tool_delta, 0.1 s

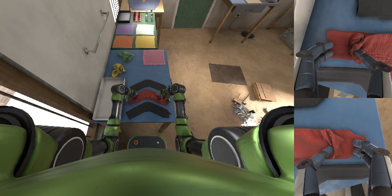R 148 792 383, 0 100 0, 92 0 -40, 45, tips 0 -32 145, 12 30 147, -12 30 147. L -132 793 386, 0 100 0, 88 0 47, 49, tips 0 36 145, 12 -31 147, -12 -30 147. Base. Head 0 63. Camera 1575, 0 89 45, 100 0 0

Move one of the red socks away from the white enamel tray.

R500503501500500500507t500497500i500504500m500504500 L500497500500500500507t500504500i500497500m500496500 B500500500 E501500
